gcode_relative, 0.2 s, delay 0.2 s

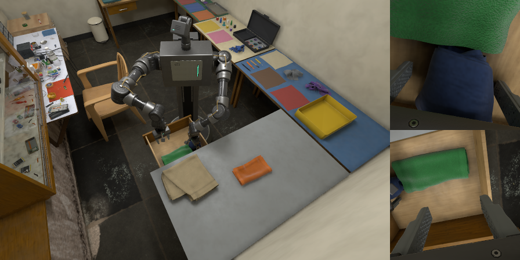R 526 -183 912, 0 0 -100, 45 -89 0, 66. L 404 38 614, 0 1 -100, -89 -45 0, 110. Base. Camera 1220 -4 2038, -56 3 -83, 5 100 1

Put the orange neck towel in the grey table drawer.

T2 G91 G1 X-0.9 Y-0.7 Z14.2
